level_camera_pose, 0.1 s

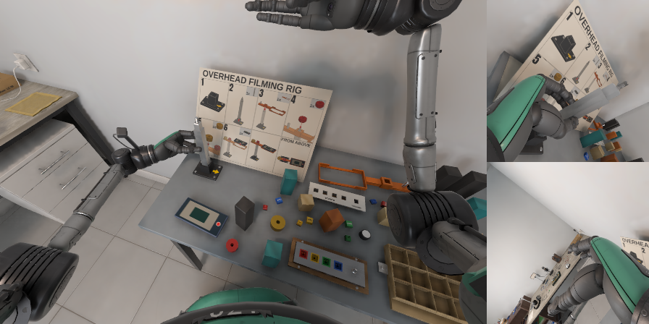R 39 61 360, -91 -1 -42, -42 1 91, 96, tips 15 -12 123, 21 106 124, 4 106 125, -13 107 122, -28 104 102. L -131 435 422, 97 -1 -23, -23 -4 -97, 18, tips 15 -29 124, 24 -61 125, 6 -62 125, -10 -43 56, -22 -42 51. Base. Head -5 46. Camera 564, 1 78 63, 100 -1 0
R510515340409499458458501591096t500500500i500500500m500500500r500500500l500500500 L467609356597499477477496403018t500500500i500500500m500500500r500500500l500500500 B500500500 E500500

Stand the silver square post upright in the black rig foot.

L467609356597499477477496403022t500502500i500497500m500497500
